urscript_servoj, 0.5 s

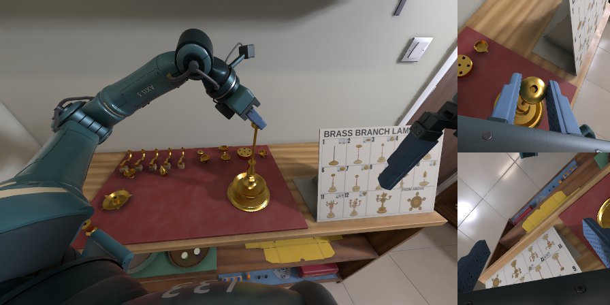R joints 139 43 -100 115 -48 97 -109, 319 -148 343, 0 0 -100, 0 100 0, 110. L joints 89 54 -60 120 -95 76 26, 471 132 311, 53 -45 -72, -65 -76 -1, 30. Torso joints 345. Base. Head 26 37. Camera 107 38 487, 72 35 -60, 44 -90 0
servoj([2.4234, 0.7437, -1.7419, 1.9984, -0.8345, 1.6963, -1.8947]) # right
rq_move(0) # right
servoj([1.5550, 0.9378, -1.0453, 2.0870, -1.6597, 1.3321, 0.4513]) # left
rq_move(186) # left
set_torso([0.345])
set_base([0.000, 0.000, 0.0000])
set_head([0.4511, 0.6490])

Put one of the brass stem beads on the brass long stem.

servoj([2.4242, 0.7448, -1.7414, 1.9993, -0.8340, 1.6968, -1.8943]) # right
servoj([1.5426, 0.9456, -1.0467, 2.0958, -1.6579, 1.3242, 0.4435]) # left
rq_move(254) # left
set_base([0.000, 0.000, 0.0001])
